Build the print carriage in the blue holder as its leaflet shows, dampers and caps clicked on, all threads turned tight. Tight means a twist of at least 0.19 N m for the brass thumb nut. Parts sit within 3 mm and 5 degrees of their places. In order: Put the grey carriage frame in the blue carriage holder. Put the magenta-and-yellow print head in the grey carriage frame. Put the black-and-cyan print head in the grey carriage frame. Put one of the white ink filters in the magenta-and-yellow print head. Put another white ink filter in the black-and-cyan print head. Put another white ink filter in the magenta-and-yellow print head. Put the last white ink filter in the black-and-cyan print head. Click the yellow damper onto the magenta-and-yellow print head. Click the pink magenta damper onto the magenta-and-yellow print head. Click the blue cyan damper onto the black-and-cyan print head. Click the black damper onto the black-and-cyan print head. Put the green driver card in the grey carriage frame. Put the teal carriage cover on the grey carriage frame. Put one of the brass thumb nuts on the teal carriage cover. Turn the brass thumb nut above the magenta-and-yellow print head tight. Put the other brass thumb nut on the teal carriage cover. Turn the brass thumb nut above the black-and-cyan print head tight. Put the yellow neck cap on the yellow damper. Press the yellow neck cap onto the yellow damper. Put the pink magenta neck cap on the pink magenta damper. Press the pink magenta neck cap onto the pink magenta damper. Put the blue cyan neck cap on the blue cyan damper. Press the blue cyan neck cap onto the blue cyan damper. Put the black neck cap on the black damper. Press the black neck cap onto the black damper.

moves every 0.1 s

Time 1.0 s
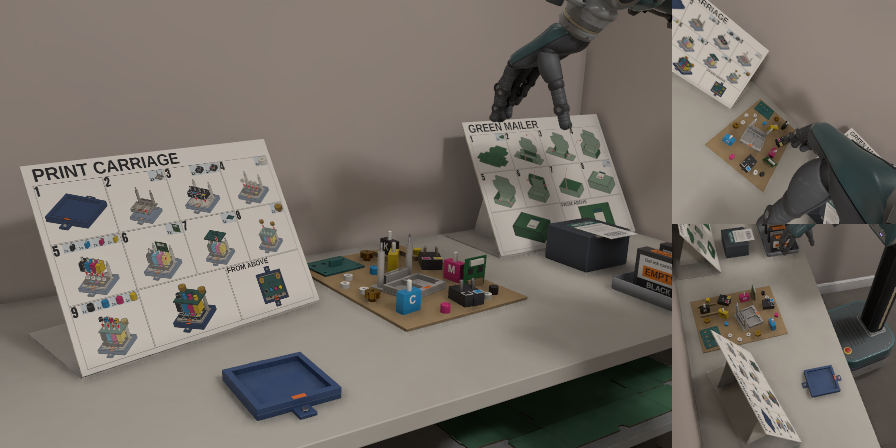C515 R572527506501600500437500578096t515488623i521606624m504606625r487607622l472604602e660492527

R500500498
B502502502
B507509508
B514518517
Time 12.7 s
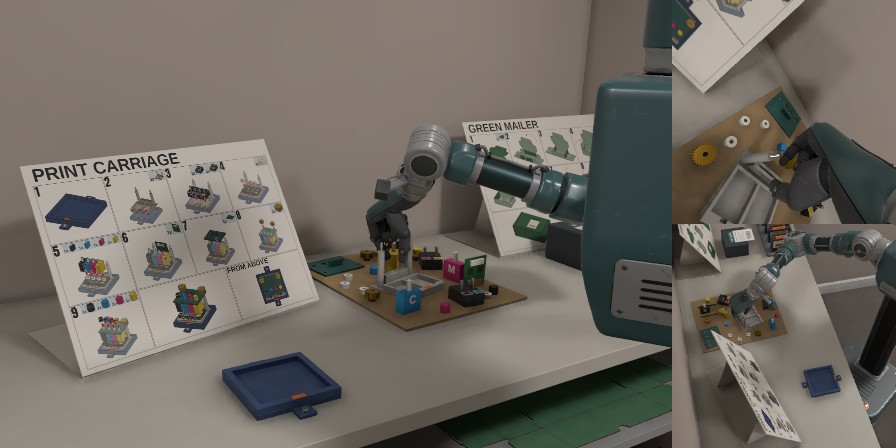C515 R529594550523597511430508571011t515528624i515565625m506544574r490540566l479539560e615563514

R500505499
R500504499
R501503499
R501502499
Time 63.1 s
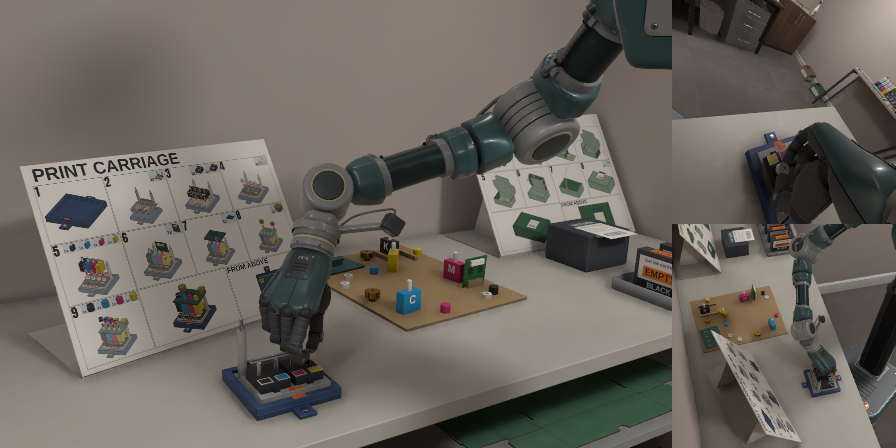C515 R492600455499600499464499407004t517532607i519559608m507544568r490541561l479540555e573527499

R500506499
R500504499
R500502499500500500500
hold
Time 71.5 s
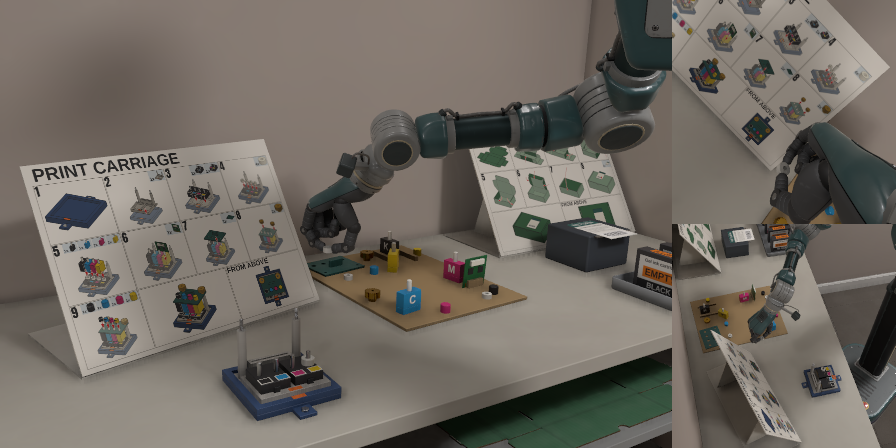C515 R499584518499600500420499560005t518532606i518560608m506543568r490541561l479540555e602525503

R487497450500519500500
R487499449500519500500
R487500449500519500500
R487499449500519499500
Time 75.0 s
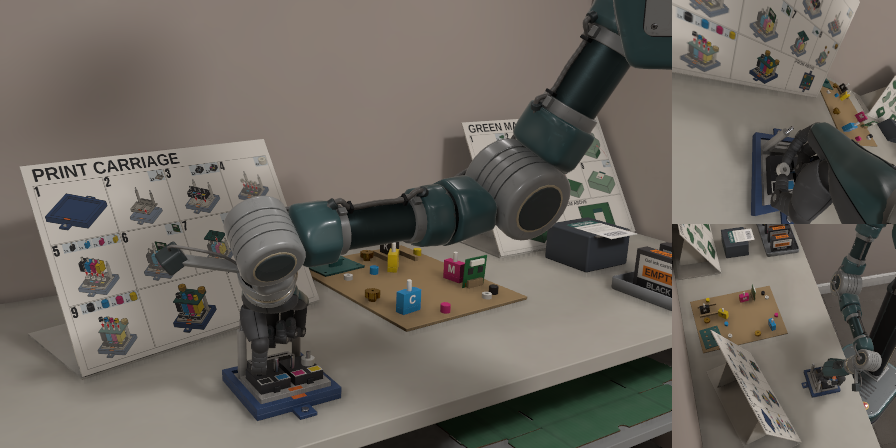C515 R478598448499600500501500600005t517531607i519559608m506543568r490541561l479540555e555542454

R501508499e496499501
R501507499t501501499e495498503
R500505499e495497504
R501503499e496498503
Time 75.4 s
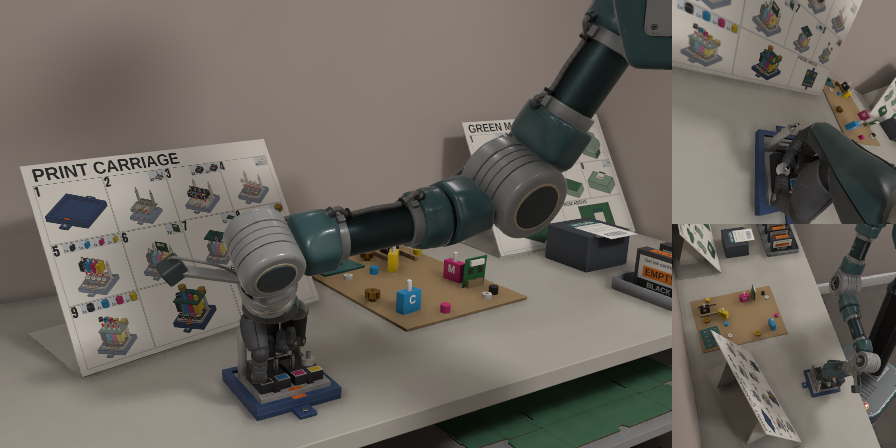C515 R478601447499600500501500600005t518532606i519559608m506543568r490541561l479540555e554541455

R501501500e497499502
hold
hold
hold
Rt500501500i500499500
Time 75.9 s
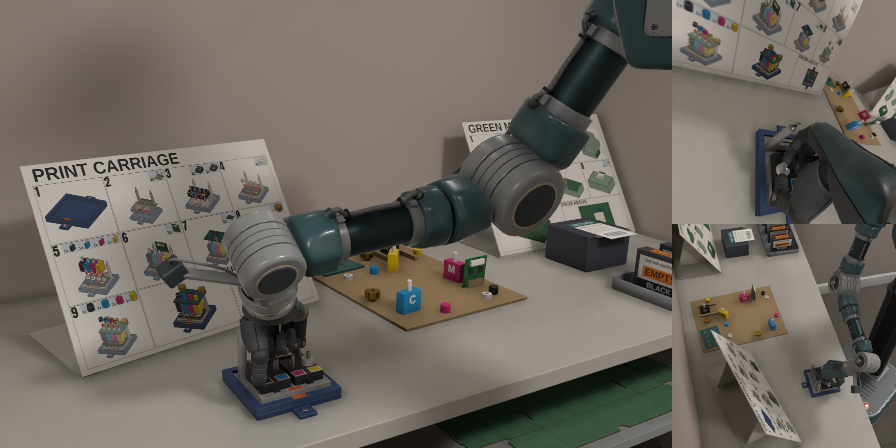C515 R478601447499600500501500600005t518532606i519559608m506543568r490541561l479540555e554541456

Rt500501500i500499500
Rt500499500i500501500
Rt500498499i500502499
Rt500497499i500502499
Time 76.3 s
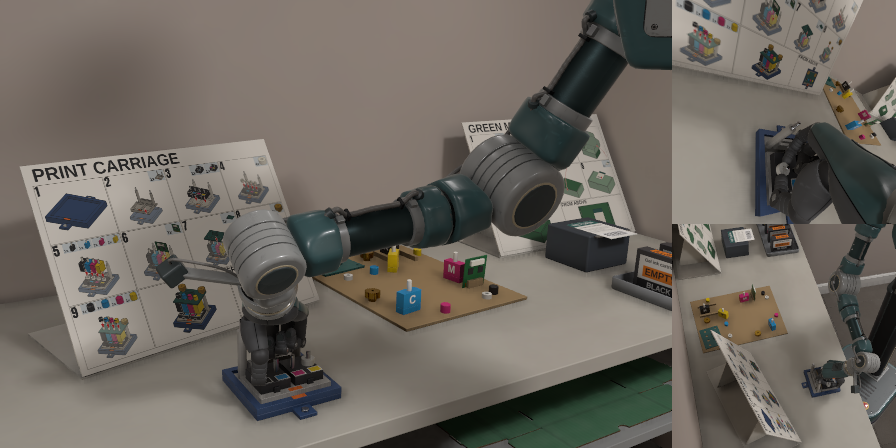C515 R478601447499600500501500600007t518531606i519561608m506543568r490541561l479540555e554541456

Rt500496500i500503500
Rt499495500i499506500m500500502r500500502l500500501
Rt499497500m500500504l500500502
Ri499504500m500500504
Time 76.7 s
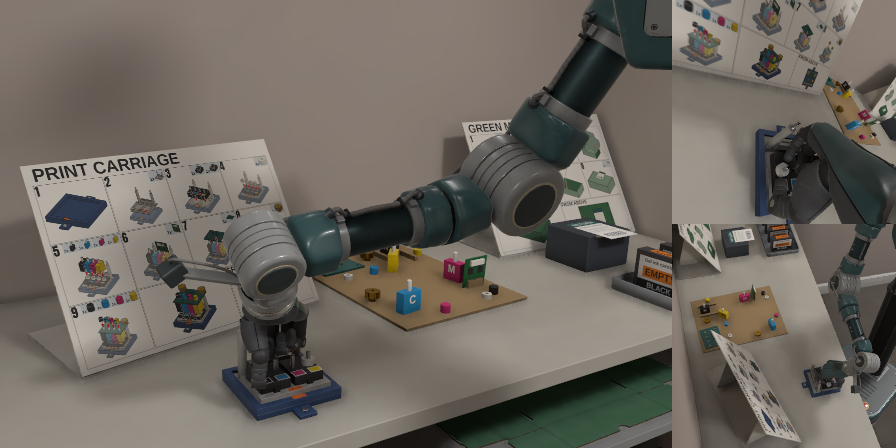C515 R478601448499600500501500600014t517526606i518567608m506543570r490541562l479540556e554541456

Rm500500503r500500502l500500502
R501497499m500500502l500500502
R501492499r500500502
R501483501501501500500r500500502
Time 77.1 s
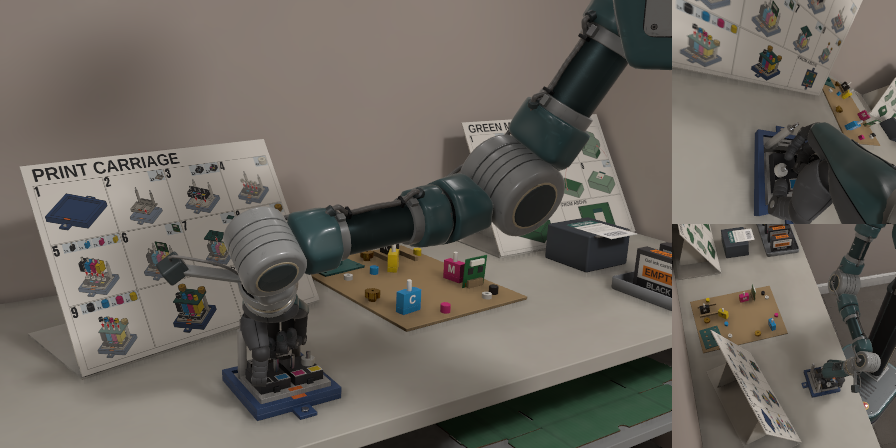C515 R478600448499600500501500600015t517525606i517568608m506543574r490541564l478540559e554541456

R501473505l500499501
R504468514500501500500
R509470529
R512476541500502500500e512497533
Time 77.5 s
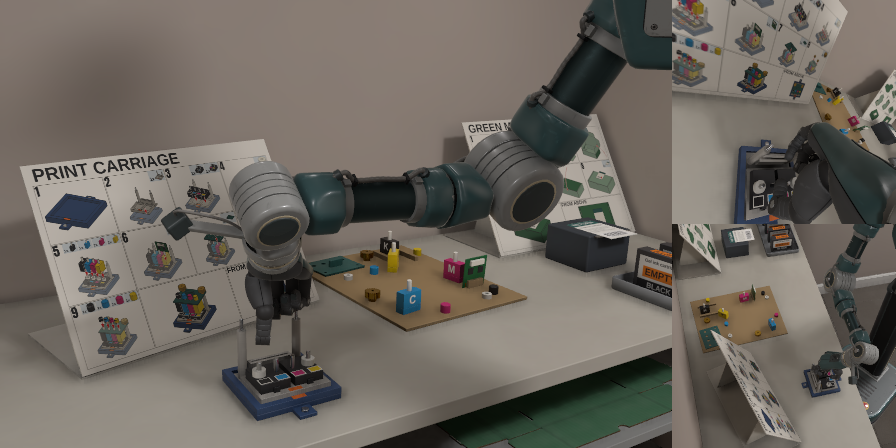C515 R480588454499600500502500600015t517525606i517568608m506543574r490541566l478539560e556541463

R514485548500503500500e514496535
R514492551500503499500e517495533
R514498551500503500500e519495530
R514501551e520494528
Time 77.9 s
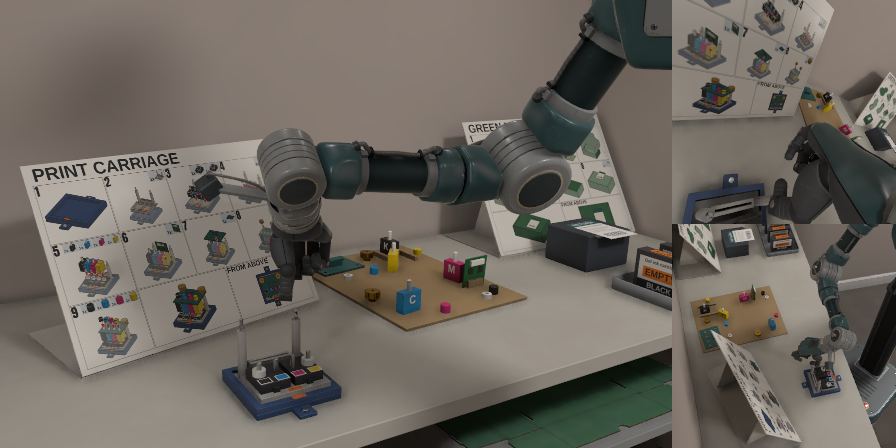C515 R486584476500600500506500600015t517525606i517568608m506543574r490541566l478539560e564539477

R515503551501502500500e520494527
R515504551501503500500e519493525
R514505551500503500500e518492523
R514504551500502500500e517490522
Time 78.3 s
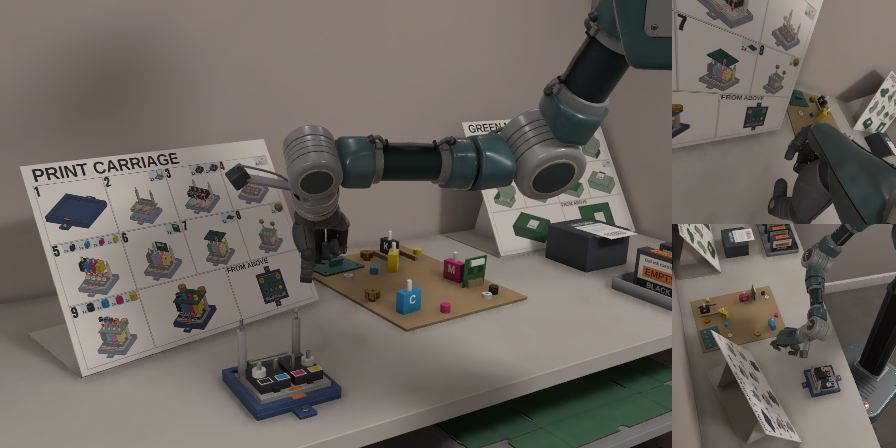C515 R493586498500600500510500600015t517525606i517568608m506543574r490541566l478539560e573536487

R514504550500502500500e516490521
R514504550501503500500e514490519
R515505551501503500500e513489518
R514505551
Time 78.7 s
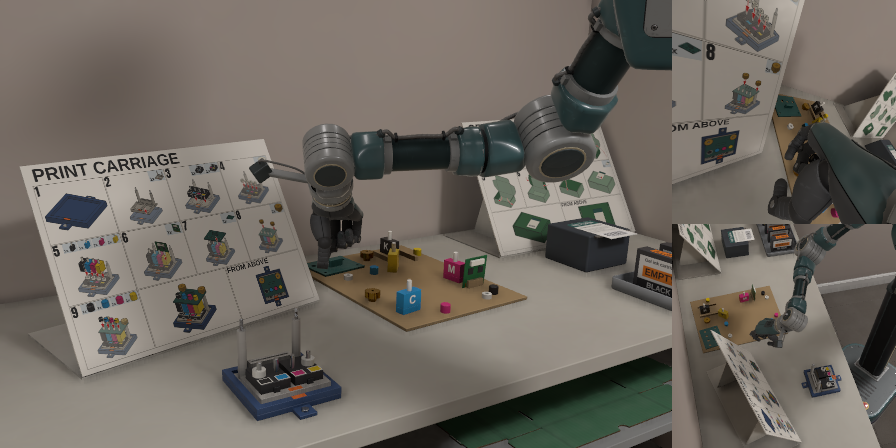C515 R499588520500600500514500599015t517525606i517568608m506543574r490541566l478539560e579532495

R514506551500502501500
R514508549500503501500
R514511549501503500500
R513515545501502500500
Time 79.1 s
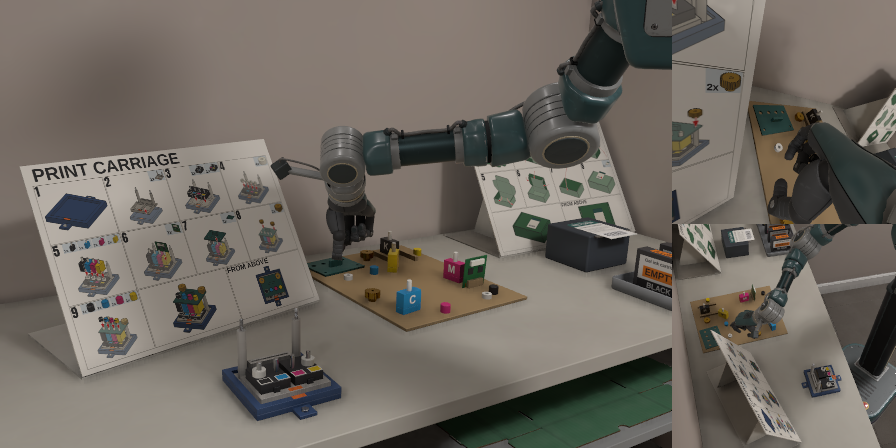C515 R505593542500600500517500599015t517525606i517568608m506543574r490541566l478539560e582528500

R511518540501502500500
R509521529
R506522517
R503519508
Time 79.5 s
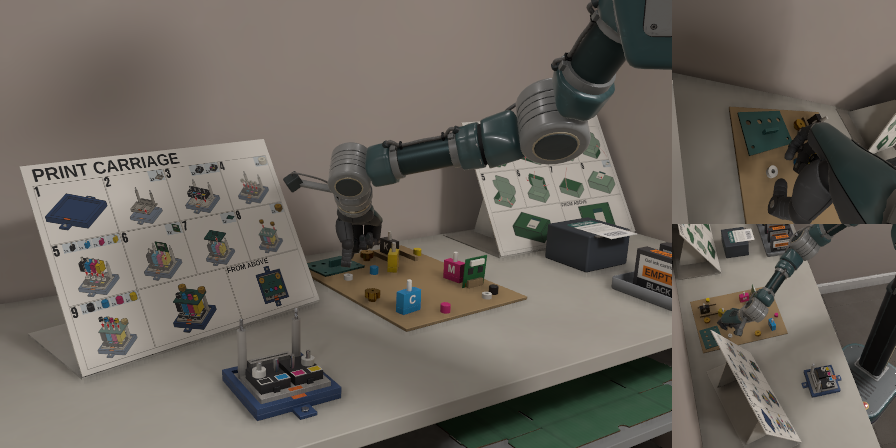C515 R509602555500600500519500598015t517525606i517568608m506543574r490541566l478539560e579527500

R502514502
R501508499
R500503498500501500500
hold
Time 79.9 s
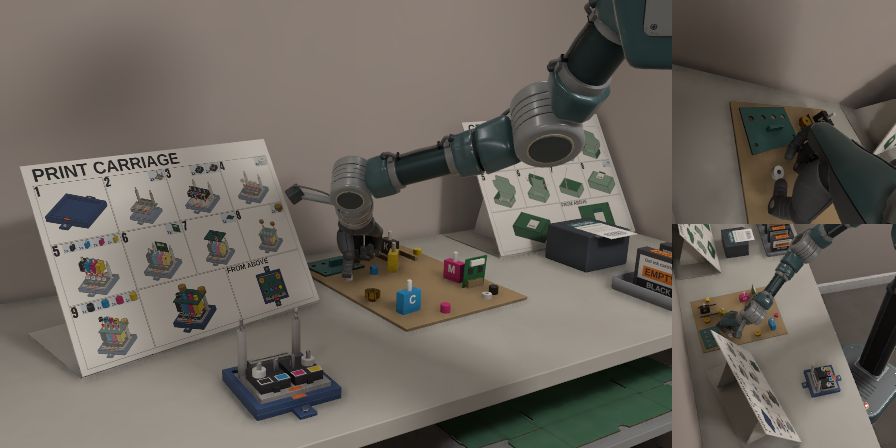C515 R509606556500600500519500598015t517525606i517568608m506543574r490541566l478539560e577528499

hold
hold
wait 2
R501498498e500497503
hold
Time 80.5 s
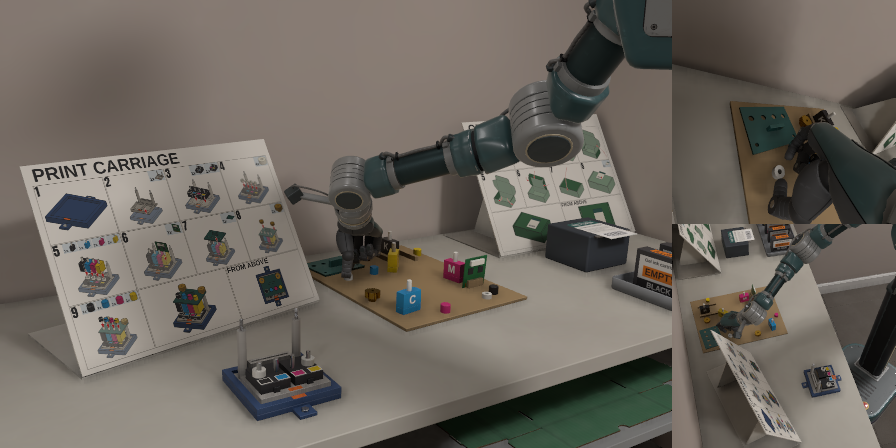C515 R509606556500600500519500598015t517525606i517568608m506543574r490541566l478539560e577527499

hold
hold
R500502499
R500506499
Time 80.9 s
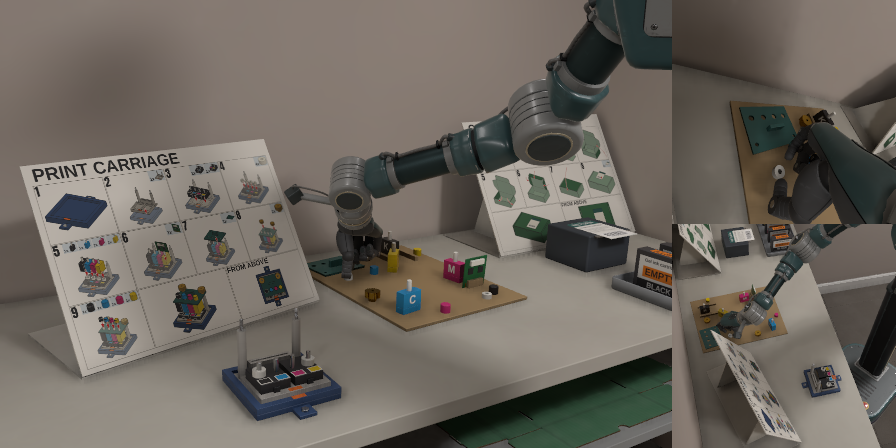C515 R509607556500600500520500598015t517525606i517568608m506543574r490541566l478539560e577527500

R500508498
R501506498
R501504498
R501502499
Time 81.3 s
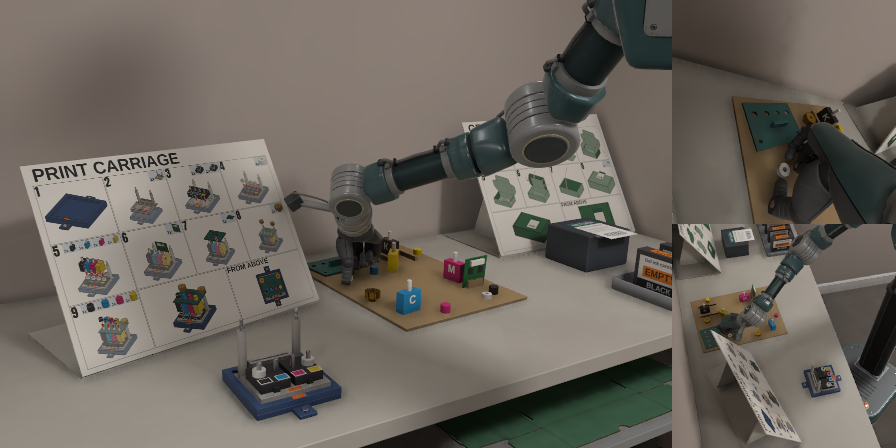C515 R509609556500600500519500598015t517525606i517568607m506543574r490541566l478539560e575528499

hold
hold
Rt501502500i500498500
Rt500505501i500496501
hold
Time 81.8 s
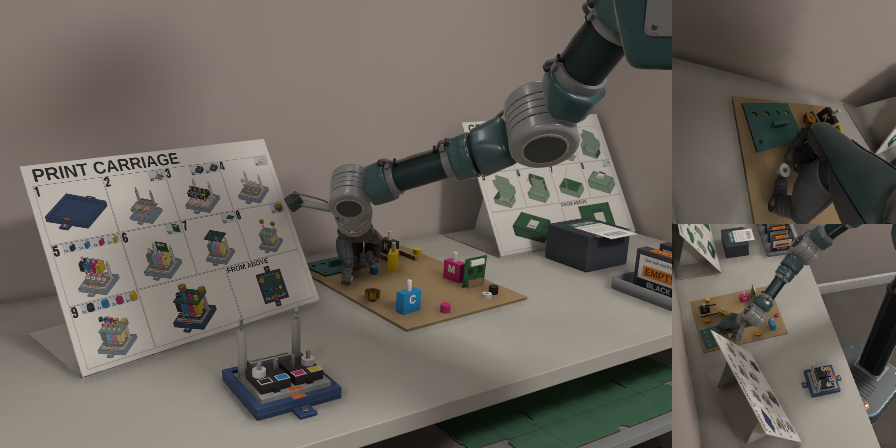C515 R509609556500600500519500598011t517528606i518565607m506543574r490541566l478539560e575528498

Ri500496500
Rt500502500i500495500
Ri501495500
Rt501502500i501495501
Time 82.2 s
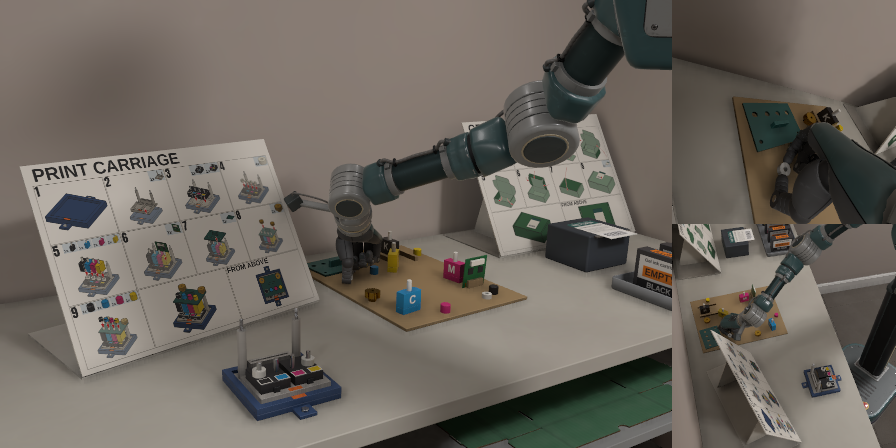C515 R509609556500600500519500598006t517531607i518561608m506543574r490541566l478539560e575528498

Rt501503500i501495500
Rt501500499i500499499
Rt500501499m500500498r500500498l501500498
Rt500502499i500498499m500500497r500500497
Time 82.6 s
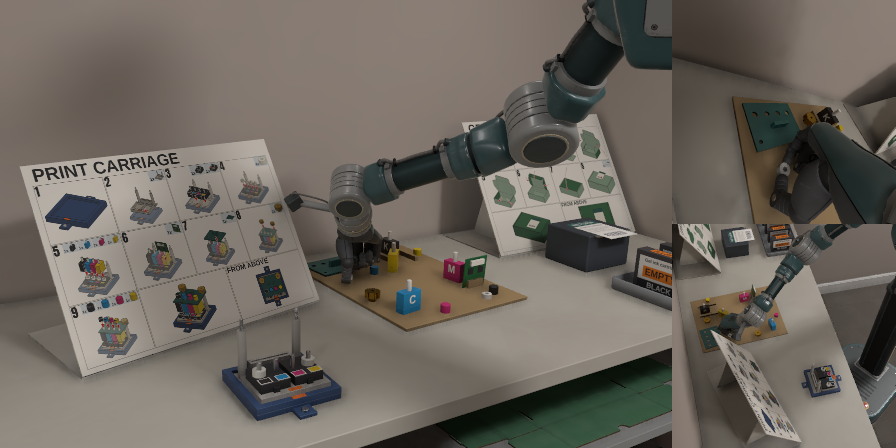C515 R509609556500600500519500598005t518531606i518560607m506543573r491541565l479539559e575528498

R501496498t500503499l501500497
R501490496500499500500m500500497r499500497
R499484489
R497480479500498500500m500501498l500501499
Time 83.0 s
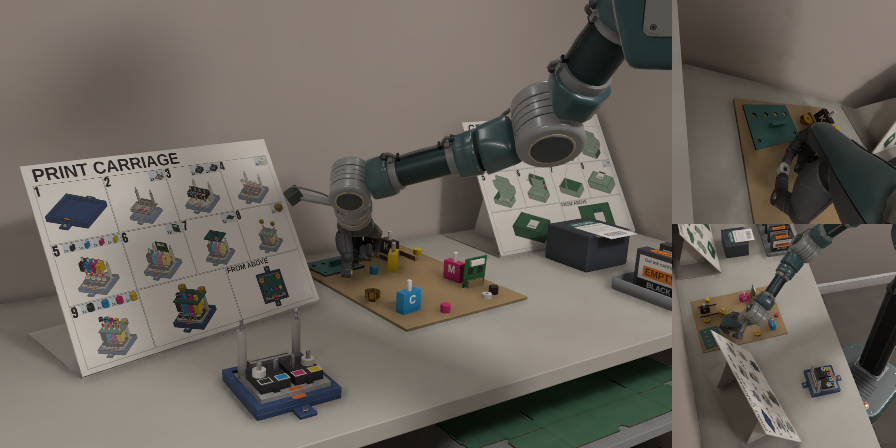C515 R509605553500600500518500598004t518533606i518560608m506543569r490541561l479539556e578528499

R494478466501496500500
R492479455501494500500
R491480448500493500500e511504498
R491481447499493500500e508503498
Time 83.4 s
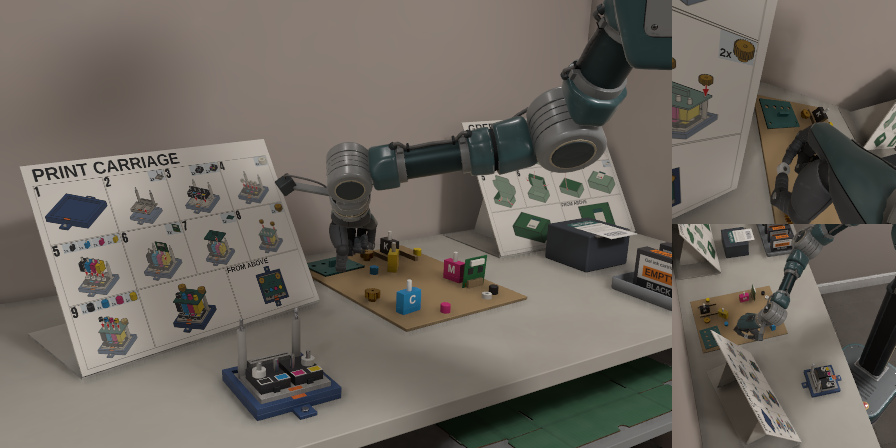C515 R505596535499600501510499600004t518533606i518560608m506544568r490541561l479540556e584529499

R491482446499492500500
R490483445500492500500
R490483444500492500500
R490483444500492500500
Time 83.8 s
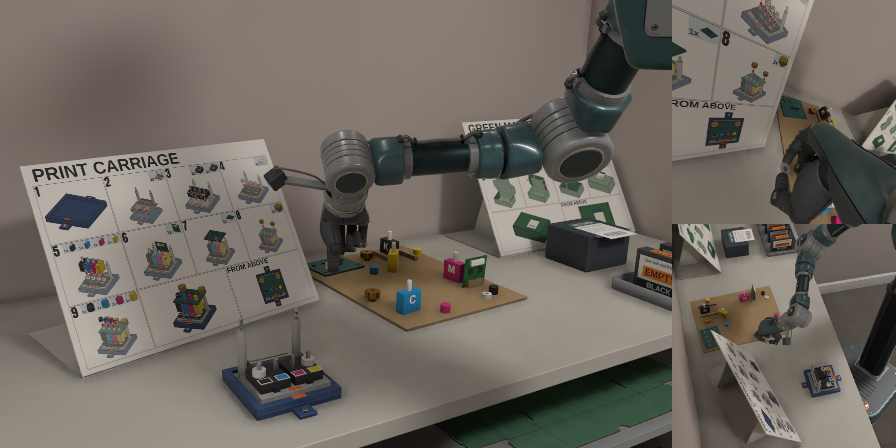C515 R500589512499600501498499600004t518533606i518560608m506544568r490541561l479540556e585532495

R491484445500492499500e491506490
R490484445500492499500t499501500i500496498l500500499e488505490
R490484445500492500500
R490485444499492500500
